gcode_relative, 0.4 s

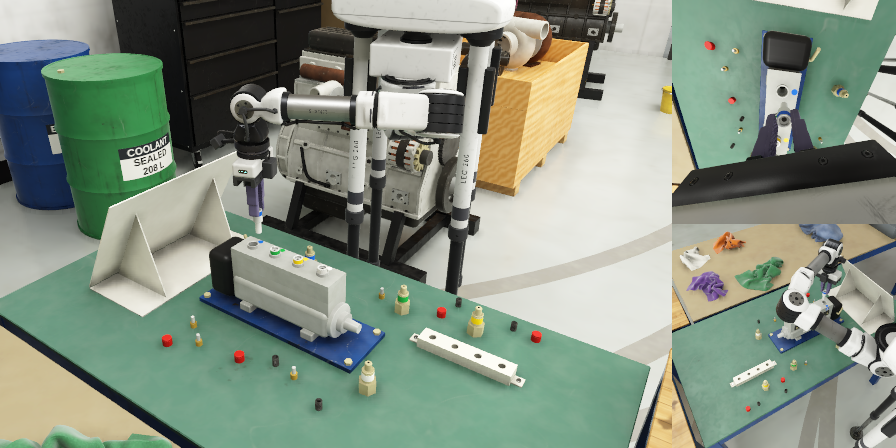R 644 -229 254, 0 0 -100, -100 -7 0, 19. Base. Camera 1612 250 809, -83 -26 -48, -30 95 1

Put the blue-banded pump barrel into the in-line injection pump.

G91 G1 X-0.6 Y-9.1 Z-14.6 A0.0 B0.0 C0.0 S0.4
